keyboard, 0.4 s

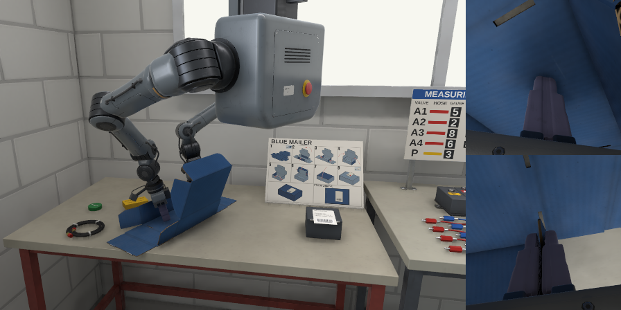R -116 537 1340, 28 94 -20, 58 0 82, 7. L -260 581 1237, 25 96 9, -28 -1 96, 0. Base. Camera 599, 0 26 97, 100 0 0

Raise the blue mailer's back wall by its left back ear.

R> a10 f16 w7 x1
